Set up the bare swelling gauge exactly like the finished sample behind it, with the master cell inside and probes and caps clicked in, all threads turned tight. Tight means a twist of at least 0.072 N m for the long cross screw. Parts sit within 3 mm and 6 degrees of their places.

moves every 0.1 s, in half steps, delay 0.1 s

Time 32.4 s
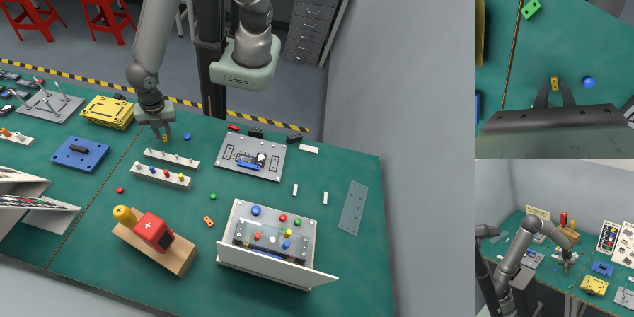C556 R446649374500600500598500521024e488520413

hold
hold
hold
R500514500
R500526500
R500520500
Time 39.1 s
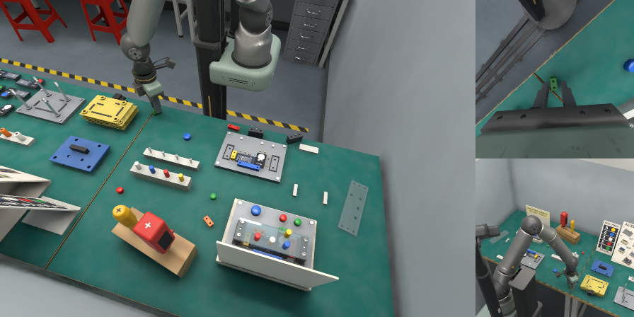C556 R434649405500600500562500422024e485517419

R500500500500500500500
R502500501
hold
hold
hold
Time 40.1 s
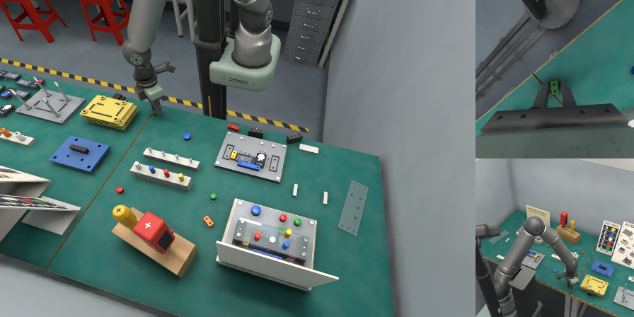C556 R434653405500600500565500424024e483519418

hold
R500500500500500500476
hold
hold
hold
R501498498
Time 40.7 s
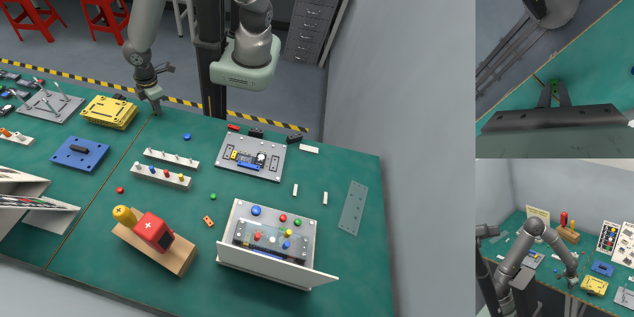C556 R434653405500600500565500424013e483519418

R511484495500502500500
R525470488500508500500
R557474473500518500500
R585486461500526500500
R598492453500528500500
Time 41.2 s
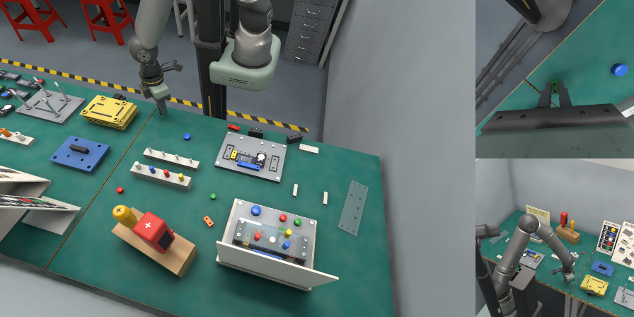C556 R443648400500600500557500418013e490515418

R601494451500530500500
R603496452500530500500
R603496452500530500500
R603494452499530497500
R603494452499530497500
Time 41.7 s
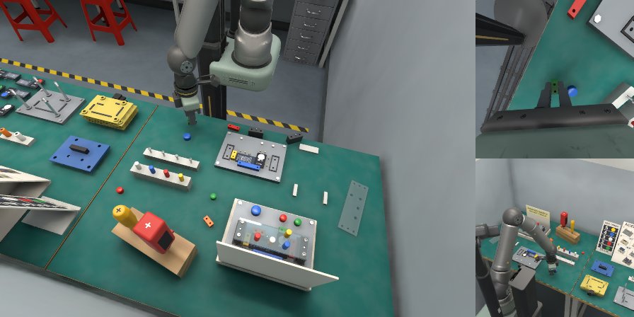C556 R471646387499600500531500405013e511512415

R603496452500530500500
R603496452500532500500
R603494452500532500500
R601494451498530499500
R601494451498530499500e563508504
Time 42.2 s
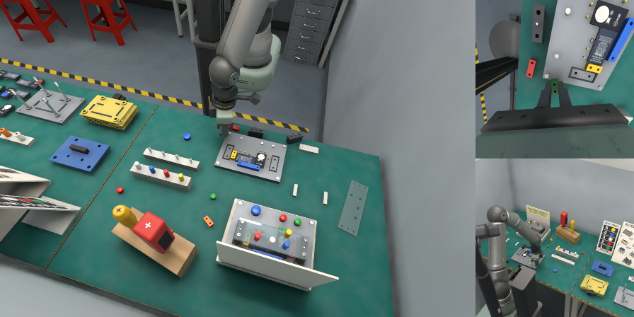C556 R500645374500600500502500400013e532512414

R602496453500530500500e564512502
R599496454500530500500
R591498455498528499500
R562508470498518499500
R533518484500510500500
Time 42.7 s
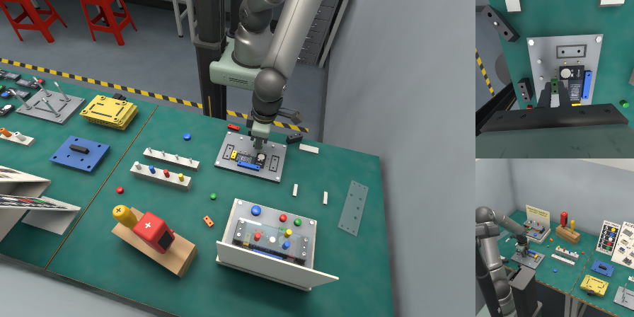C556 R526644361500600500475500403013e550516415

R514514493
hold
hold
hold
hold
hold
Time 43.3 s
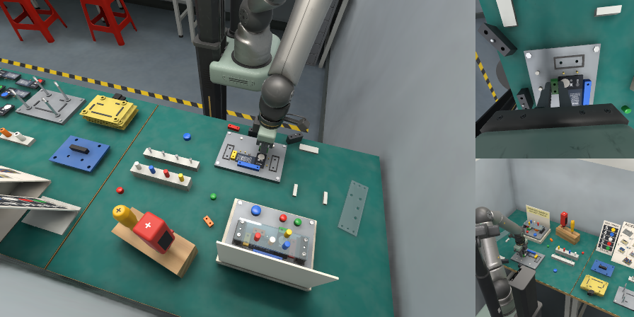C556 R529646360500600500473500404013e553519413

hold
R500506500
R500510500
R500512500
R500512500
hold
R500502500
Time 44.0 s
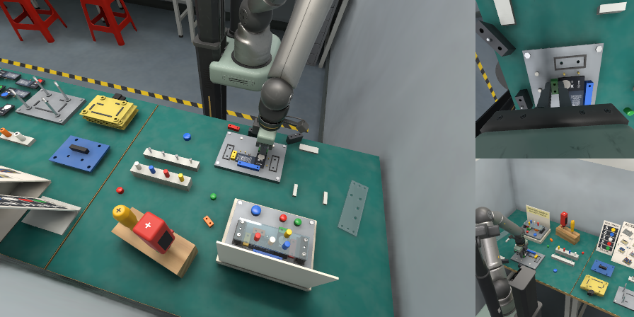C556 R529649360499600500473500404013e553520411

hold
hold
R500500500500500500510
R500500500500500500507
hold
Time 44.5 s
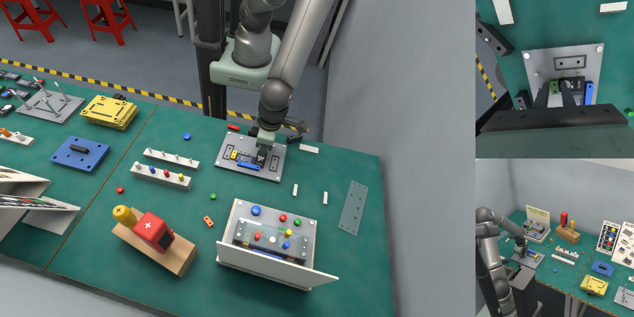C556 R529649360500600500473500404023e553520411

hold
R500490500
R499470502
R487456515500502500504
R466454540500504500500
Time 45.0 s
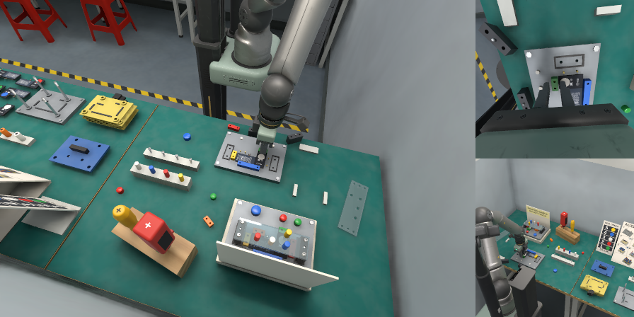C556 R528645360500600500473500404024e553518413

R449464560500506500500
R438478574500506500500
R433492578500506500500
R433502578500506500500
R442518567502506501500
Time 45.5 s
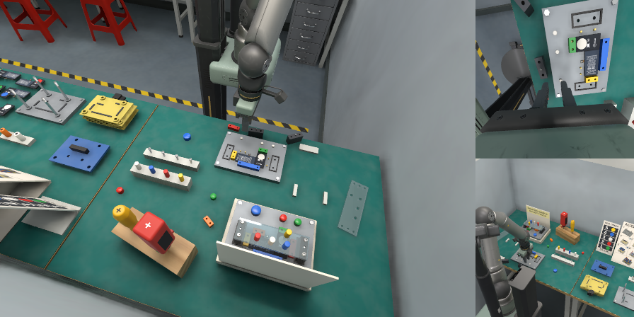C556 R513638378500600499467499405024e543508425

R457540548
R474550528
R489544512500502500500
R497530505
R499514502
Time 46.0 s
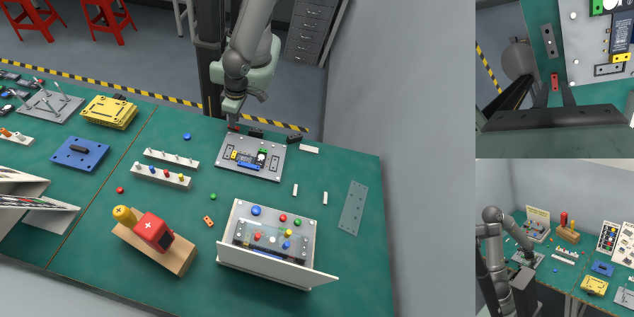C556 R505648388500600500465500406024e535509419

hold
hold
hold
hold
R501514498500502500500
R501526498500504500500
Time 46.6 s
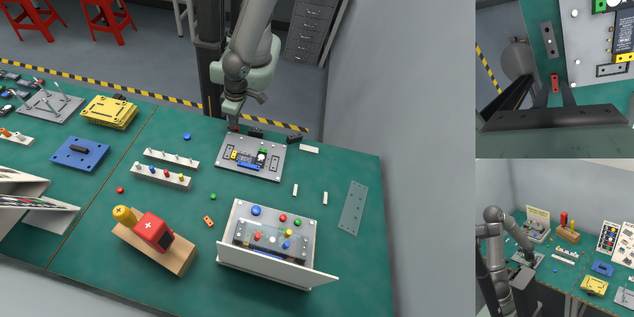C556 R505650388500600500465500406024e534510418

R499518497
R500506500500502500500
hold
hold
R500500500500500500476
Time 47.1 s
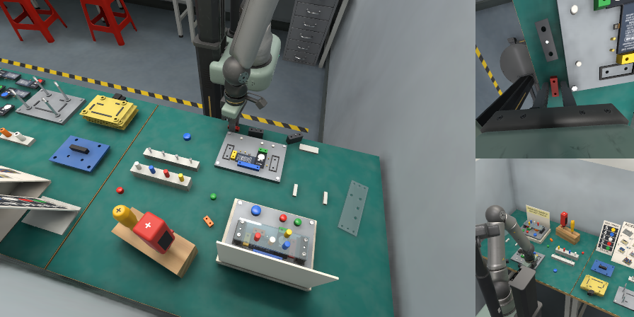C556 R505653388500600500462500407024e533512414

hold
hold
hold
R500496500
R501476498500498500500
R505452493500492500500
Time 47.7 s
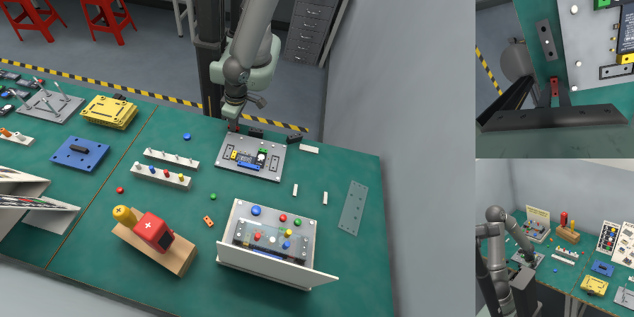C556 R505653388500600500462500407013e534512414

R514432480500476500500
R525424466500456500500
R534436453502440501500
R541452443502428501500
R544468436500420500500
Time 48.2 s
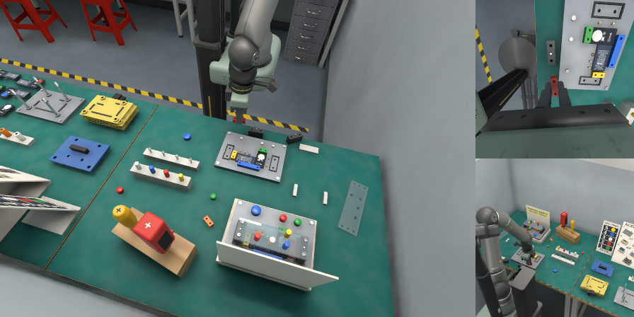C556 R510636381500600500493500400013e538505428

R547476435500416500500
R547480435500416500500
R547484435500418500500
R546492437500422500500
R543504440501426498500
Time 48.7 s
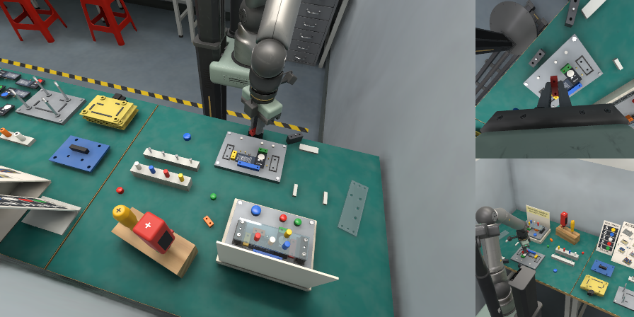C556 R522629363499600500566500425013e539507426

R535528452501436498500
R527550460498450499500
R518560474498468499500
R509560487498484499500
R503550495498492499500
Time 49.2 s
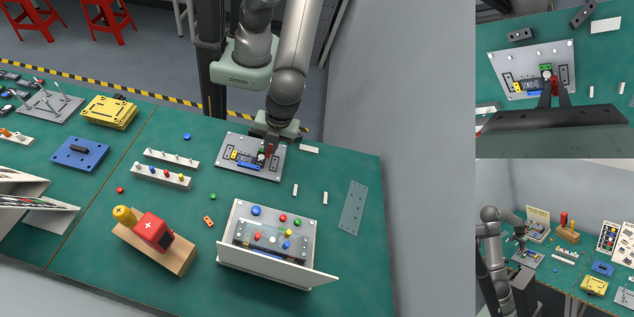C556 R531638351500600501595500469013e541515413

R501540498
R500522500
hold
hold
hold
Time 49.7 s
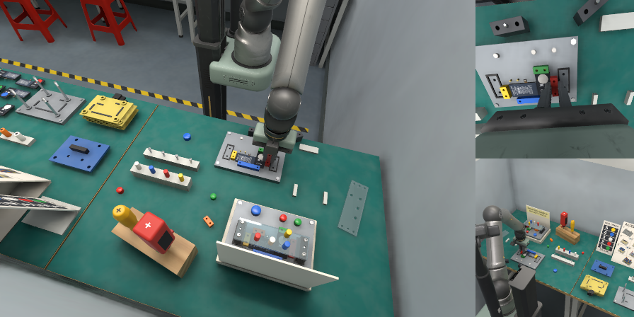C556 R532647350500600500596500473013e541519407

hold
R500500500
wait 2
R500506500
R500510500
R500512500
R500512500
hold
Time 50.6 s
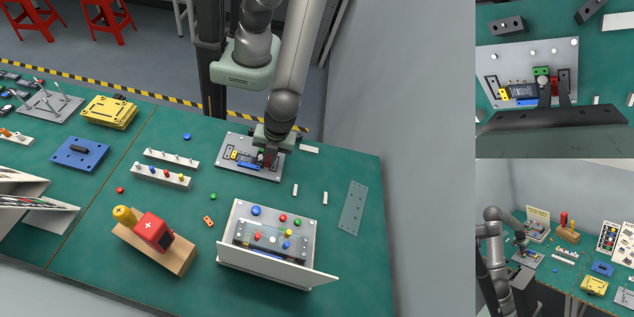C556 R532648350500600500596500472013e541519406

hold
hold
R500502500500500500510
R500502500500500500507
hold
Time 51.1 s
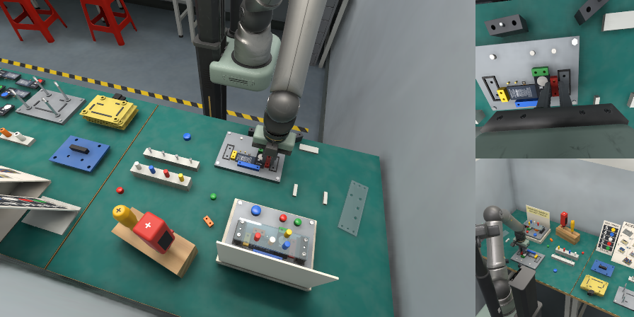C556 R532649350500600500596500472022e541520406

hold
R498488499
R499468497
R488452485500492500504
R468448466502478501500
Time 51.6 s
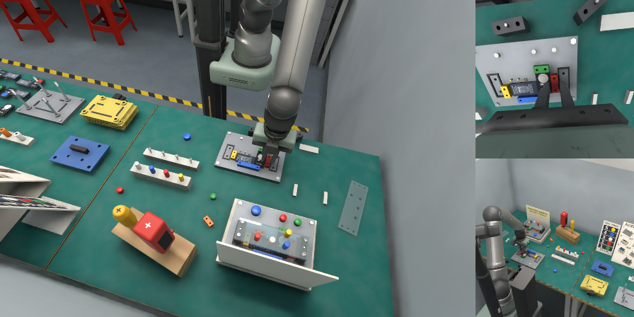C556 R531645349500600500596499473020e541518408

R446460444502468501500
R435482429500460500500
R428498422500454500500
R424504419500452500500
R424504419500454500500
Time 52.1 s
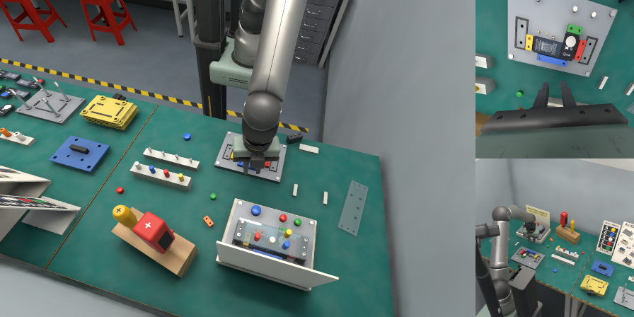C556 R515638332500600501600500509024e532521402

R425504418498454499500
R425506418497452501500
R424506419499452502500
R433516428500458500500
R446534441498466499500
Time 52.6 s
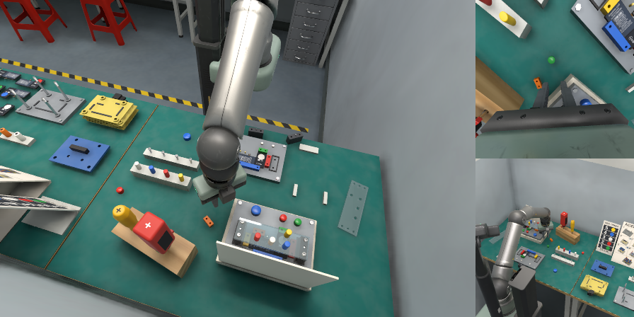C556 R494639309500600501586500551024e517537388

R462546460497476501500
R483544479
R497530493500498500500
R501514498
R500504500
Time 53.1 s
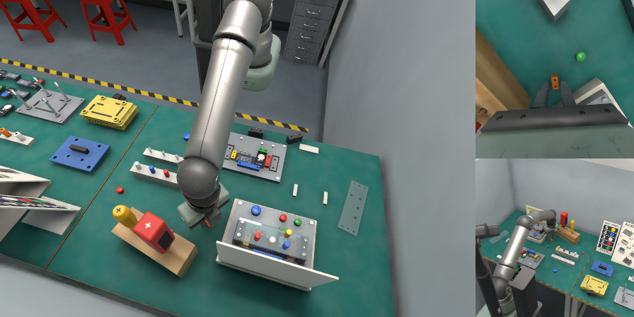C556 R488649302500600501577499563024e509551380

hold
hold
hold
R502514501499498502500
R501526503500496500500
R501520503
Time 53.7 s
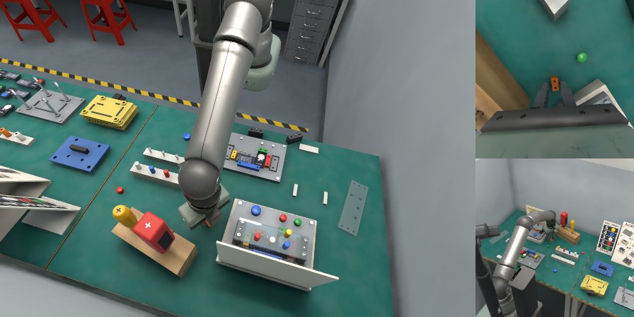C556 R488651302500600500577500564024e509551380

R498506499
hold
hold
R500500500500500500476
hold
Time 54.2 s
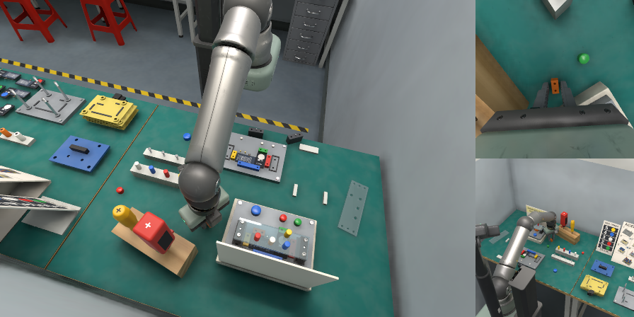C556 R488653302500600500576500565023e509553380

hold
hold
R501496503
R505480511500498500500
R510460524500492500500
R523450555499482502500
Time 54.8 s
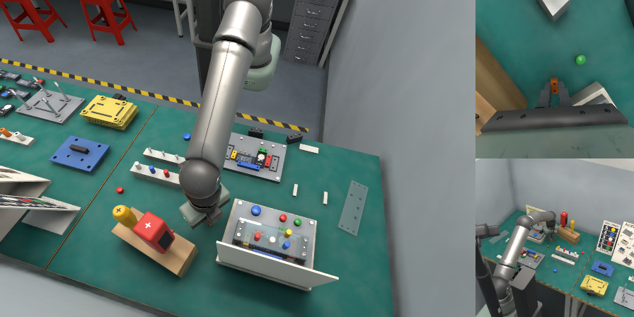C556 R488650304500600500576500566013e509551381

R536452585500474500500
R543454600500472500500
R546458604502470501500
R546458606503468499500
R544458605503468499500
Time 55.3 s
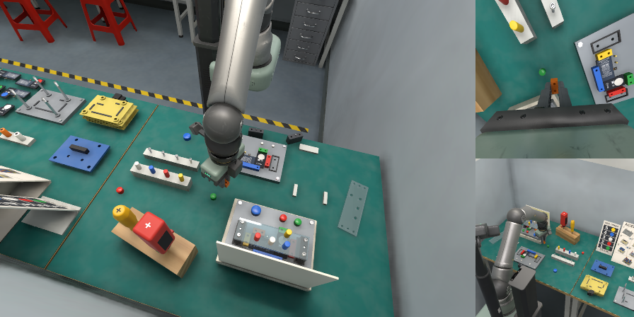C556 R499637328500600499557501583013e514526397

R543466604501470498500
R543478600501470498500
R536504585502474501500
R529530568502480501500
R520550545503486499500
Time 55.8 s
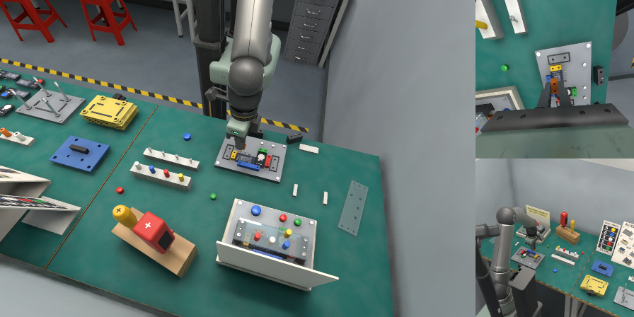C556 R510633354500600499533501595013e518510417

R512556525501492498500
R505552511
R502542504
R502524501
R500508500
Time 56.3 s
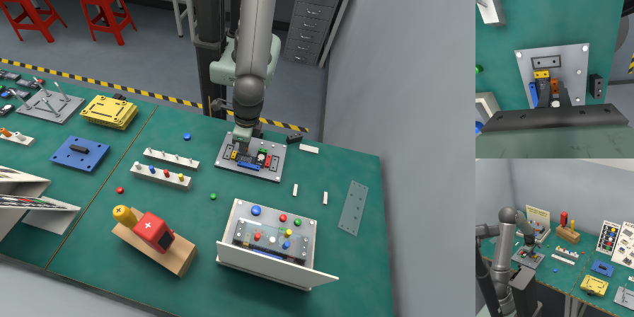C556 R512646359500600500528500596013e517513412

hold
hold
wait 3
R500504500
R500510500
R500512500
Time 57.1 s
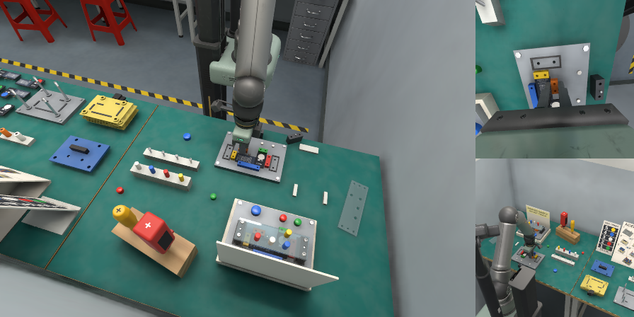C556 R512647359500600500528500596013e517514411

R500510500
R500506500
hold
hold
R500500500499500502510
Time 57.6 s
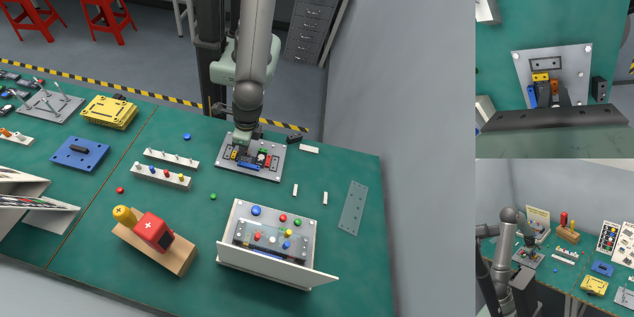C556 R512649359500600500528500596013e517515409

R500500500499500502507
R500500500500500500500
hold
R500486500
R500462500
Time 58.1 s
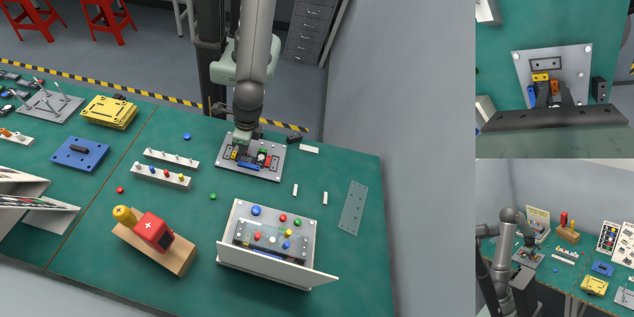C556 R512649359500600500528500596020e517515409

R514442505500508500540
R535430512500522500540
R562442523500538500530
R587470532500554500500
R603500537503562499500
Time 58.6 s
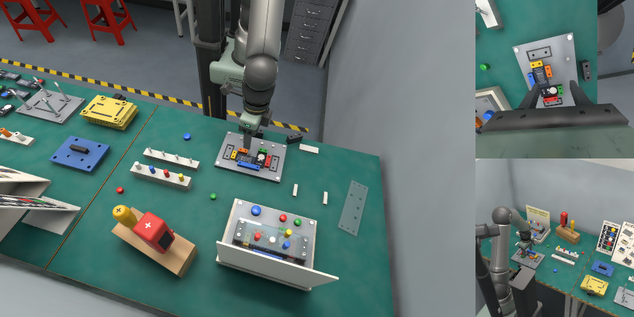C556 R520634362500600499543501590062e523507421

R609518538501566498500
R609528538500568500500
R609530538500568500500
R590530532500556500500
R556530521501536498500
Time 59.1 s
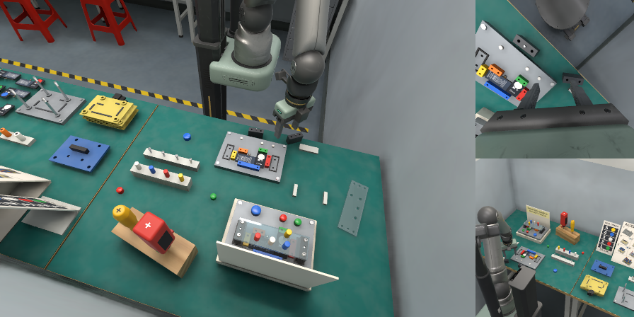C556 R549639372500600500588501548062e539507425

R528524509501518498500
hold
R502502501
hold
R500500500500500500500
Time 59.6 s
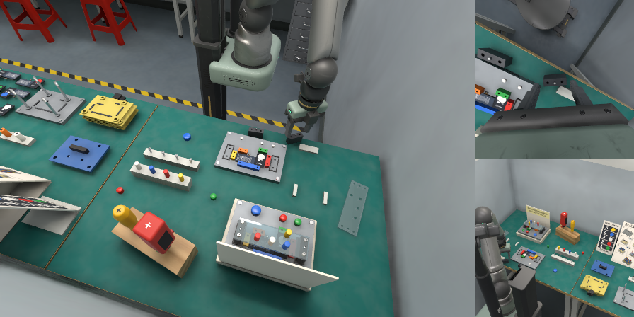C556 R557643375500600500595500532062e545509424

hold
hold
R500516500
R500530500
R500534500
R501530503
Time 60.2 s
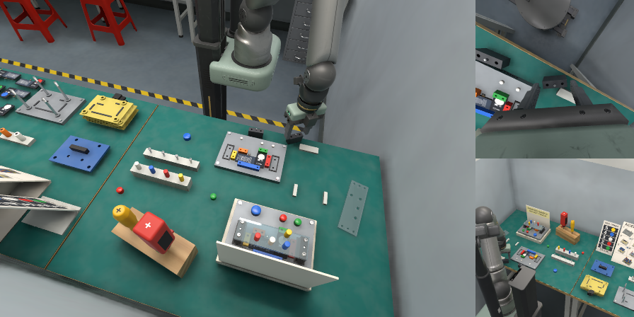C556 R557647375500600500595500532062e546511421

R501518503
R500506500
hold
hold
R500500500500500500460
R500500500500500500460
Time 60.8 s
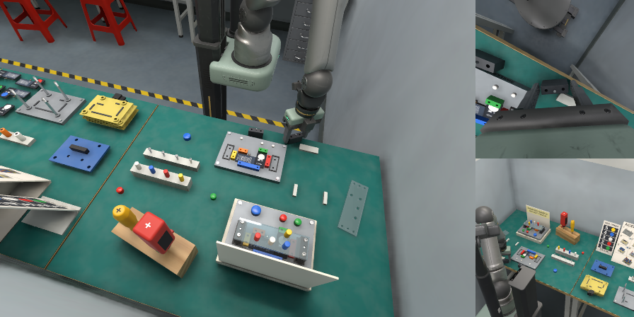C556 R557651376500600500595500532062e547513418

R500500500500500500460
R500500500500500500490
R500496500500500500490
R496478499500498500490
R489456498500494500500
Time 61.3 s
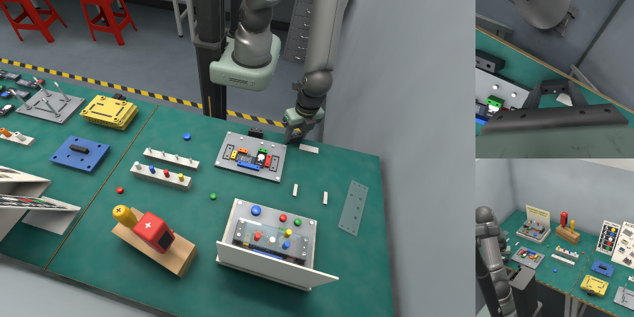C556 R557650376500600500595500532051e547513418

R471438493500486500500
R452430485500476500500
R430434479500466500500
R413444475500458500500
R404450474500454500500
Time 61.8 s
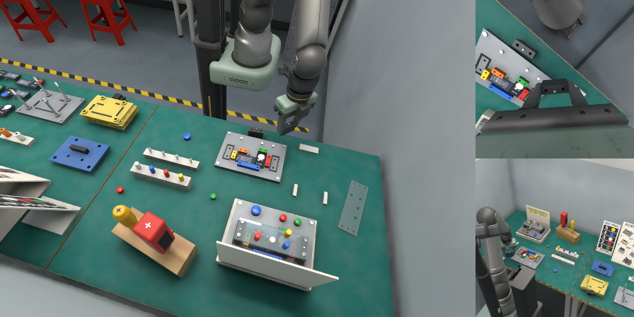C556 R544633372500600500585500552051e537505428

R403454472500452500500
R403460472501452503500
R403470472501454503500
R407486473500456500500
R415506476500458500500
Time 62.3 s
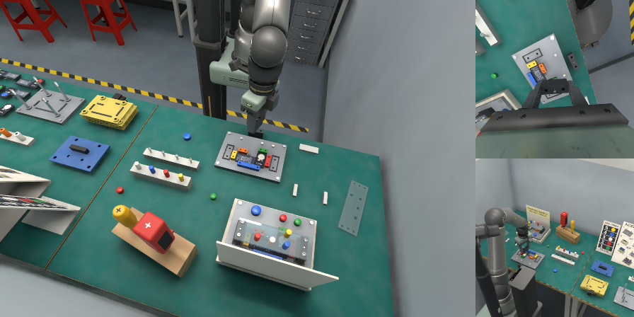C556 R518623364500600500554500584051e525503431

R431528480499466502500
R448544484499474502500
R465554488500482500500
R476556493500488500500
R485556497499492502500
